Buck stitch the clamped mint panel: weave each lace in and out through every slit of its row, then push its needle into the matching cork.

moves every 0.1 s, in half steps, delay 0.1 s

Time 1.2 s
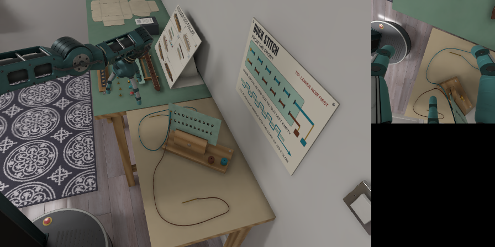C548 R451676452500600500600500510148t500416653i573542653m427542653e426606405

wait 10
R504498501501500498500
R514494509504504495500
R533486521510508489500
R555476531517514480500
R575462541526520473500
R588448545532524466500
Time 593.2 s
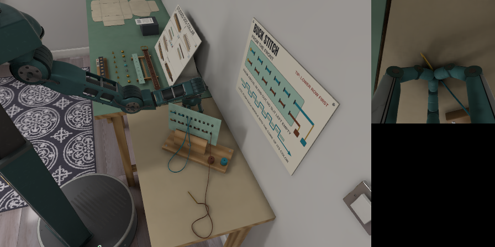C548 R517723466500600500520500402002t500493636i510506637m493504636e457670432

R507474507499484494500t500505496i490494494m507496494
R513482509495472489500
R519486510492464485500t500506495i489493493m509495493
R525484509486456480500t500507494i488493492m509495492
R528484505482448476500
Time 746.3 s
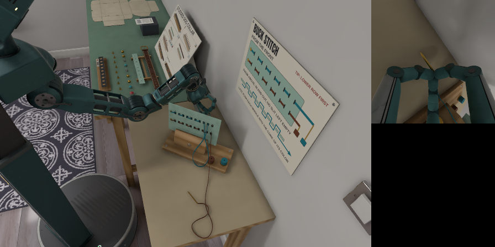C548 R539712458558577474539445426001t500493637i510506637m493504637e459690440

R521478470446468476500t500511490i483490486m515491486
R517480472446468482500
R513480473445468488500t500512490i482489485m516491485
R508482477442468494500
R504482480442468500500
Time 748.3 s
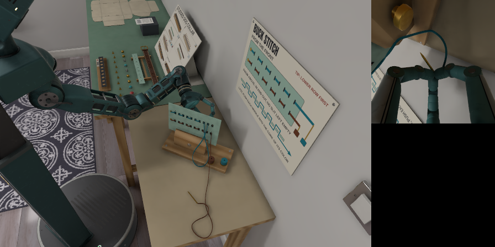C548 R538700435571552452546519587001t500493637i510506637m493504637e450697448

R489486473459494550500
R493482471460494552500
R497478468464494555500
R506474466468494553500
R512470465470492553500
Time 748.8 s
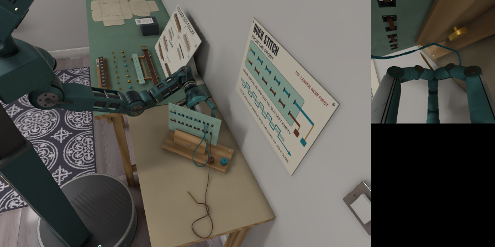C548 R535696427547560435519565573001t500493637i510506637m493504637e454691448

R518468464477492550500
R524470466483490542500
R525476472490490533500
R520484480495492524500
R513490487499496512500
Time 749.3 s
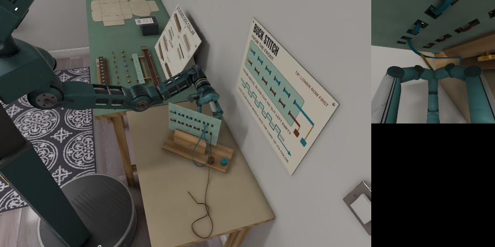C548 R540689418528563427485577562000t500493637i510506637m493504637e462681446

R505494494500498504500
hold
hold
hold
hold
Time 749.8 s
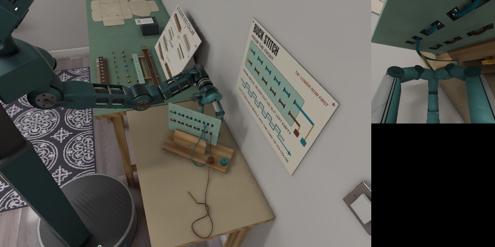C548 R541688417526564427482577561000t500493637i510506637m493504637e463679445

hold
hold
hold
hold
hold
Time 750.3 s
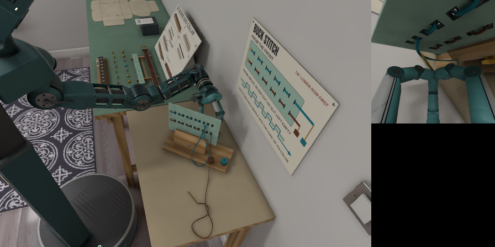C548 R541688417526564427482577561000t500493637i510506637m493504637e463679445

R499494494
R498486486500498502500
R498486484
R495488487
R495488489
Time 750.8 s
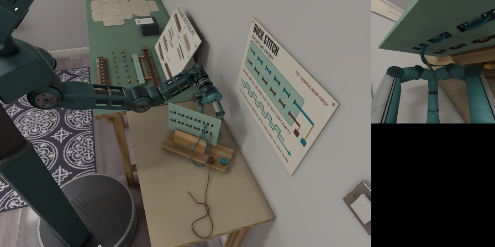C548 R540686415526564428480577561000t500493637i510506637m493504637e463680444

R495488489
R495490487498500500500
R495490487496500502500
R495490487496502502500
R495490487496500502500t500513489i481489484m517490484
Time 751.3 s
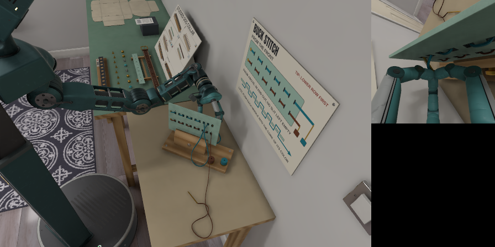C548 R539683412526563427480578559000t500494637i510506637m493504637e462682442

R495494489494500503500
R497498494491500505500
R498500496489500505500
R500502496487500505500
R500502498487500505500
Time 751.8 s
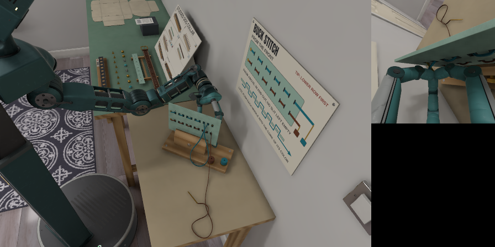C548 R538681410524558422477581554000t500494637i510506637m493504637e462683442

R498502498489500505500
hold
hold
hold
hold
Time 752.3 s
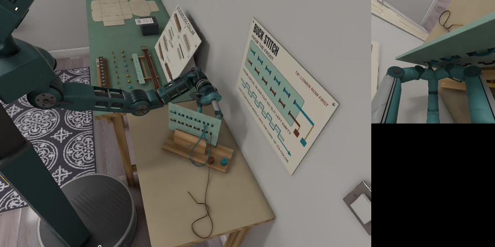C548 R538682410522554419475584549000t500494637i509505637m494503636e462684442

hold
hold
Rt500511491i483490486m514492487
R500502498t500508493i486492490m511494490
R502504496t500506495i489494493m508495493
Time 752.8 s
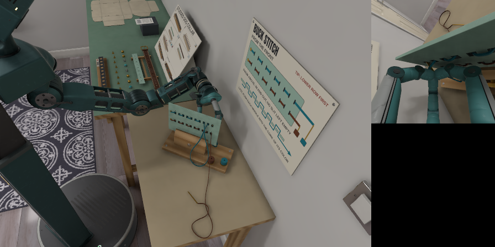C548 R538682410522554419475584549000t500494637i509505637m494503636e462684442

R502508498t500505496i491495494m506496495
R504512500t500503498i493496497m504497497
R506518505
R507522509t500503498i494497497m503498497
R509526511t500502498i495497497m503498498
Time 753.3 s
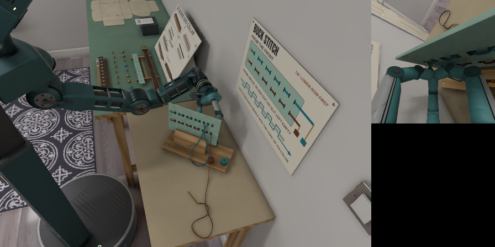C548 R538682410522553418476584548000t500493637i509505637m494504636e462683442

R509530513m502499498
R509528511t500502499i495497498
R505518507i496498499m502499499
hold
hold
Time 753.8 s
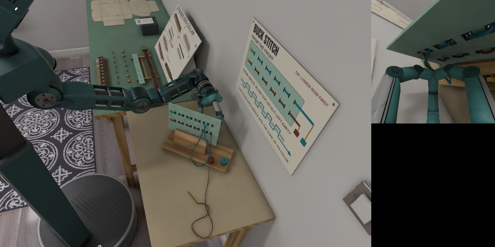C548 R540685412522553419476584548000t500492637i508504637m493504637e462682443

hold
Ri498499498
Rm502499499
hold
hold
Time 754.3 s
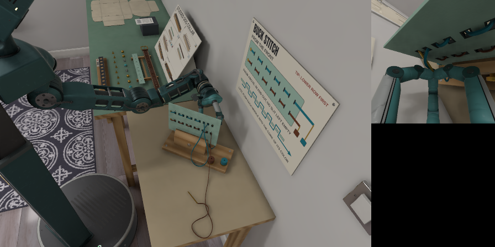C548 R540686412522554419475584549000t500492637i508504637m493504637e462682444

hold
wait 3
R500490500
R500478500t500503498i496498497m503498498
R498472498m504498497
R494474495
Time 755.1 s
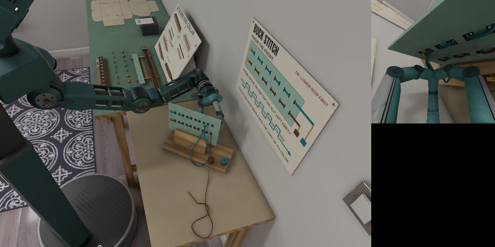C548 R540684412522554419475584549000t500493637i508504637m493504637e463681444

R495478493
R495484491t500504498
R495488491
R497490494i496497497
R496490496t500504497
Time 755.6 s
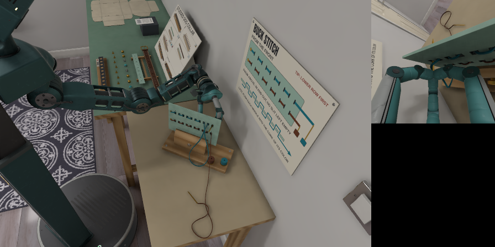C548 R538679410522554419475584549000t500493637i508504637m493504637e462682443

R496490496m504497497
R496492496i495497496
R498492496
R498490496
R498488496m505497496
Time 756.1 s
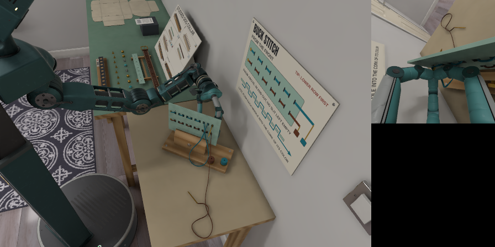C548 R538676409522554419475584549000t500493637i507504637m493504637e462682442

hold
R498498500
Rt500505497i494496496m506497496
Rt500506496i493496495m507496495
Rt500505497m506497496
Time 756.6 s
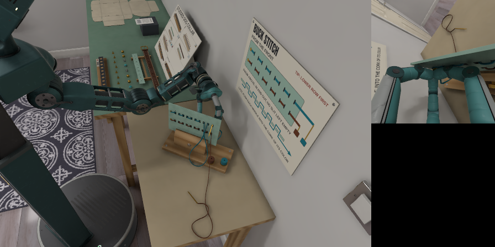C548 R537675409522554419475584549000t500493637i507504637m494504636e463682442

Rt500506496m506496495
Rt500505496i494497495m506497496
Rt500504498i496498497m504498498
R500500498500502502500t500503498
R498500498498504504500
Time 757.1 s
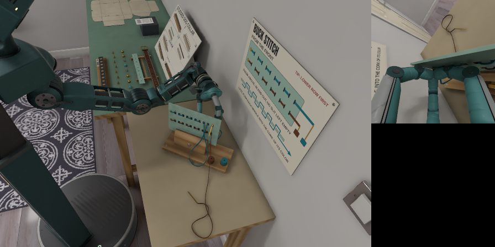C548 R537675409522554419475584549000t500493637i507504637m494504637e463682442

R498502496498506504500
R500502496498510504500t500504497m504497496
R500502496497510506500t500505497i495497496m505497496
R498502496497506506500t500505496i494497495
R498500498500504502500t500506496i493496495m506496495
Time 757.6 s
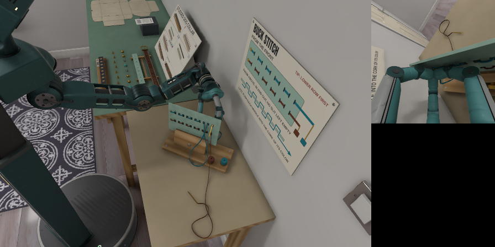C548 R537675408514552416475584548000t500493637i507504637m494504637e465677443

R498500498i493496494m507496494
R498500498500500500500
Rm507496495
hold
hold
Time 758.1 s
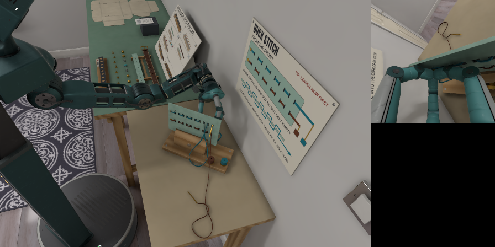C548 R537676408512552416475584548000t500493637i507504637m494504636e465675443

hold
Rt500505496i494496495m506497495
Rt500499498i499499497m500500498
Rt500493499i505503499m494503499
Rt500491500i507504500m492504500
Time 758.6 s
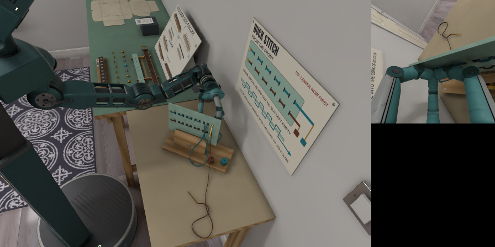C548 R537676408512552416475584548000t500492637i507504637m494504636e465675443

Ri508505501
Ri508505502
R498498498i507504502
Rt500499500i506504503
Ri506504503
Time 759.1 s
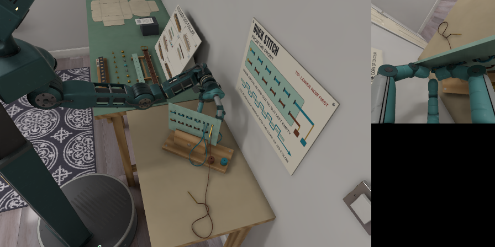C548 R537676408512552416475584548015t500484636i512507634m486508636e465675443

Ri506504503
R498500500i506504504
R501502506t500501500
R505502513
R506504517
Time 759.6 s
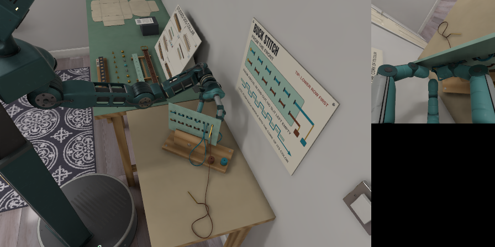C548 R538676409512552416475584548017t500483636i516509637m486508636e466674443

R506500519
R506496523i497498499
R503492524i496498498
R500490522i496498498
R500492516
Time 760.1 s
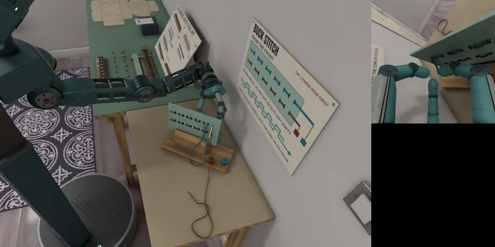C548 R539676414512552415475584548018t500484636i516510638m486508636e467667446

hold
hold
hold
R500496500
R500482500e500484500
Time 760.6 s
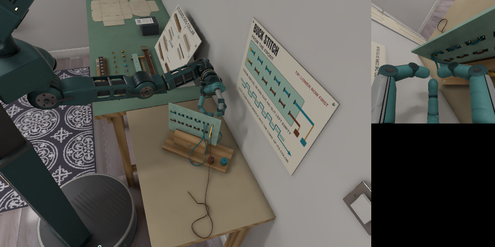C548 R539675416512552416475584548016t500484636i515508637m486508636e467664447

R500466500e500470500
R498460500e500464500
R498468500e498466500
R500484500e500476500
hold
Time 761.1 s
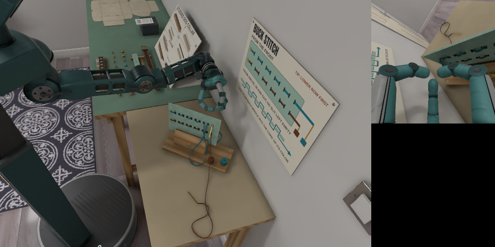C548 R539666416512552416475584548016t500484636i515508637m486508636e467657447

hold
hold
hold
R501490494507502495500
R505480487515506490500
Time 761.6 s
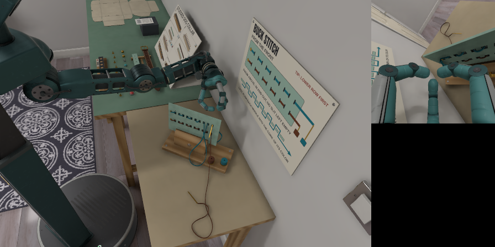C548 R539666416512553416476584549016t500484636i515508637m486508636e467656447

R510472477526508483500
R513466471532510479500
R518466466539514474500
R522466462546516469500
R522474460552516467500
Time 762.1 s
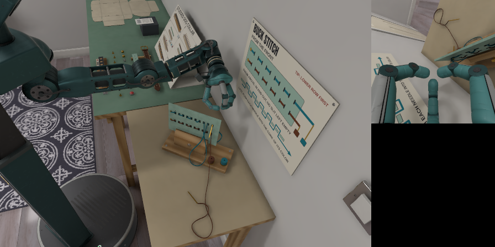C548 R543659409517571432497569572016t500484636i515508637m486508636e471647442

R524482460554516467500
R526492463554516469500
R528500467553518471500
R527508471553520471500
R525514472555520474500
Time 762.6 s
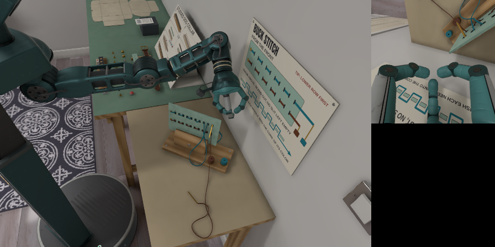C548 R550657401533589468525524594016t500484636i515508637m486508636e475635428

R525520474555520476500
R523524476557524478500
R520526480556526482500
R516528482556526484500
R512530483556528486500
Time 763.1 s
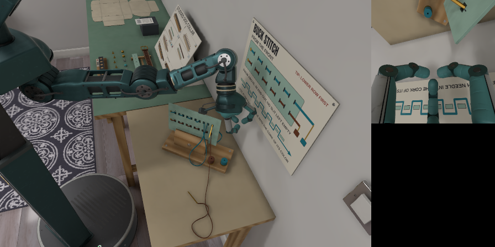C548 R557663396549587505545470584016t500484636i515508637m486508636e476633412

R510534483555528490500
R508532485555530492500
R505532487555532496500
R501532488555532498500
R497530488556532500500
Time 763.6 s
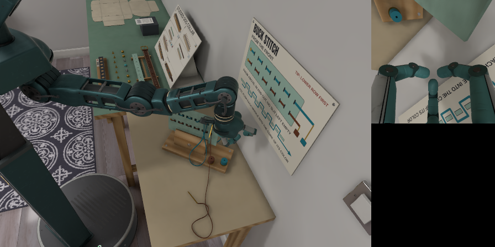C548 R560671392561574530560433543016t500484636i515508637m486508636e474637397

R495530487556532502500
R495528487554532506500
R491528489553530508500
R489524489555530510500
R487524489555530512500
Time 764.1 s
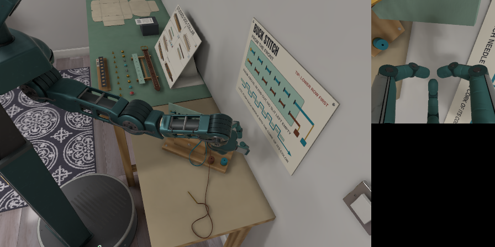C548 R558679389569557543568428487016t500484636i515508637m486508636e470646385

R485522490555530514500
R483522492555528516500
R481520492556526518500
R481518494556522520500
R478518496556520522500
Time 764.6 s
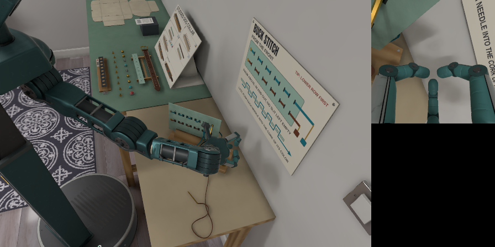C548 R554684387574545550567458438016t500484636i515508637m486508636e465657377

R476514495556520524500
R474514499556518524500
R474510501556514524500
R472508503558510526500
R469506505558508526500
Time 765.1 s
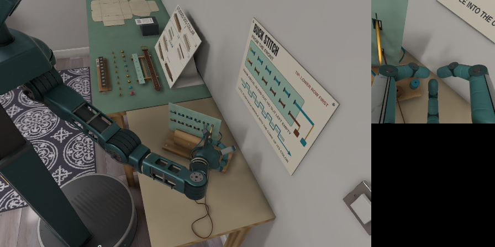C548 R548687387574534558558511419016t500484636i515508637m486508636e459667373

R467504509558504526500
R465500512558500526500
R464496514558496526500
R464494516556490524500
R464492518552488522500
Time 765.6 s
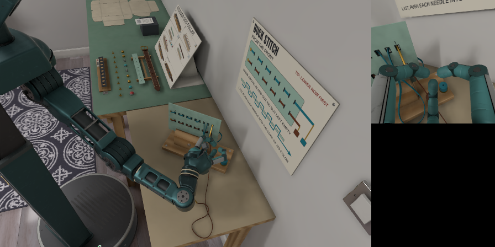C548 R539687390568518571548564439016t500484636i515508637m486508636e454678373

R466490517544488519500
R470490517535486516500
R478492514525488511500
R485496510517492506500
R493496505
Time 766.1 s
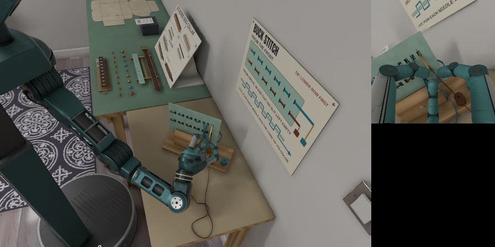C548 R531685394558501582541586469016t500484636i515508637m486508636e451684376

hold
hold
hold
R500498500496500502500
R500496500489498505500
R500494500481498506500
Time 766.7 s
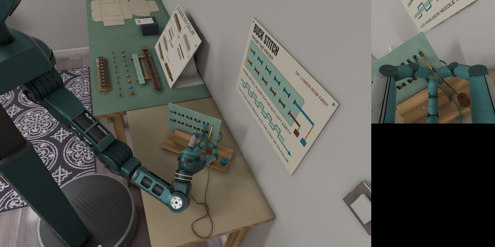C548 R531684394557501582541586471016t500484636i515508637m486508636e450686376

R500492502475498507500
R500490504471498509500
R500488504469498511500
R499486506466498513500
R499484506465498512500
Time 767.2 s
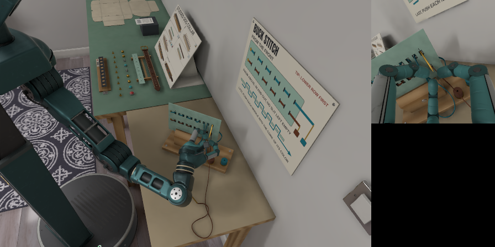C548 R531682395554524580535580452016t500484636i515508637m486508636e450686376

R497484508467500511500
R495484508469500511500
R495488508475500509500
R497490506479500506500
R506494501487500505500
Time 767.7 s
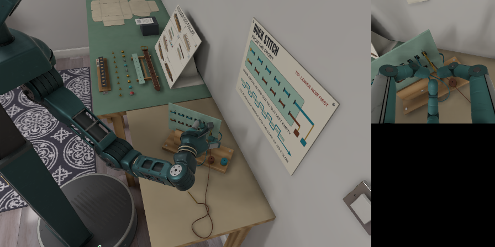C548 R530680396550552569528566430016t500484636i515508637m486508636e452683376

R514498498494500501500
R518506504
R514514516
R502512520
R494510519
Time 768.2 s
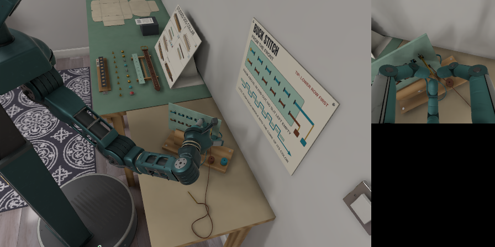C548 R533680397549557566527562426016t500484636i515508637m486508636e455680377

R498510518
R504512515
R505508509
hold
R500500500
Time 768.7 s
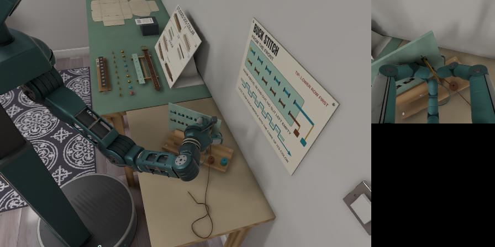C548 R533683402549557566526562426016t500484636i515508637m486508636e454683380

hold
Rt500502500i498499500m502499500
Rt500504500i496497500m504498500
Rt500504500
Rt500504500i496497500m504498500
Rt500504500i495497500m504498500
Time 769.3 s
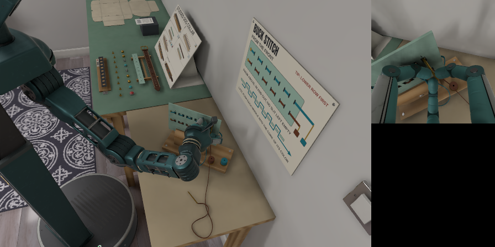C548 R533683401549557566526562426008t500488636i511506637m489506636e454683380

Rt500504500m504498500
Rt500505500i500500499m499500500
Rt500501499i498499498m501500499
Rt500503496i494496495m505497496
Rm505497497
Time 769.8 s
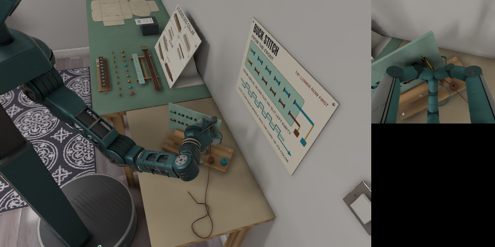C548 R533683402549557566527562426003t500491637i509505637m491505636e454683380

hold
R497506492
R492510481t500504498
R490512477
R492512481
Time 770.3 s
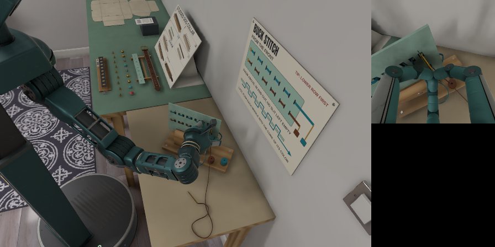C548 R532685399549557566527562426002t500491637i509505636m492504636e454683379

hold
R498502498t500504497i493496496m505497496
Rt500505496i492495495m506496495
hold
Ri491495494m507496495
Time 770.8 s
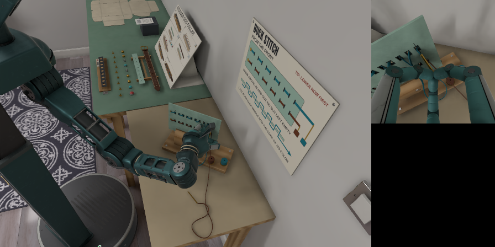C548 R531686397549557566527562426002t500492637i509505637m492504636e453684378

R500500500t500506495i490494493m508495494
hold
Rt500507495i489493492m509495493
Rt500507494i488493491m510494492
hold
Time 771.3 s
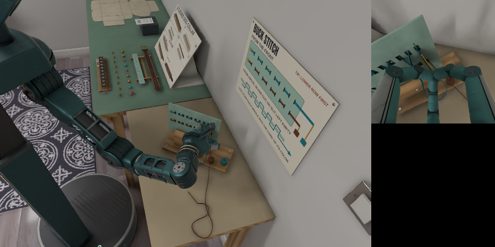C548 R531686397549557566526562426001t500492636i509505637m493504636e453683378

Rt500508494i487492490m511494491
hold
Rt500509493i486492489m512493490
R496506496498504504500t500510492i485491488m513493489
R491516489495508512500
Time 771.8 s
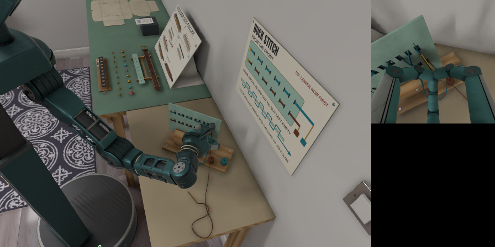C548 R531686397549557566526562426001t500492636i509505637m493504636e453683378

R486526482490514519500i484491487m514492488
R482536478487522525500t500511491i483490486m514492487
R480544478487528529500m515491486
R480546478487530531500t500512490i482490484
R480546480489530529500
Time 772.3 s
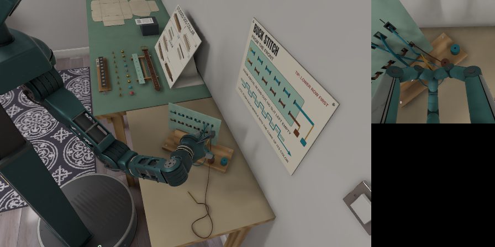C548 R527696392546573550499557418001t500492636i509505637m493504636e449689379

R480546484489532529500
R477546486489534529500
R473544487487532529500
R469542487487532529500
R463540486485530529500
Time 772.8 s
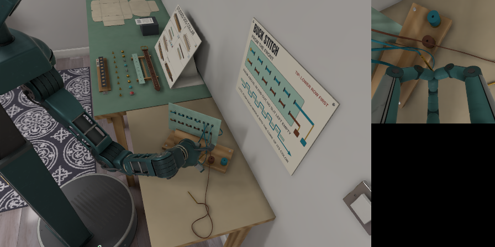C548 R520708386536589529461543419000t500493636i509505636m493504636e443697383

R457536485485528531500
R451530487482526532500
R445524486481524532500
R439518486480522534500
R445516486485516531500
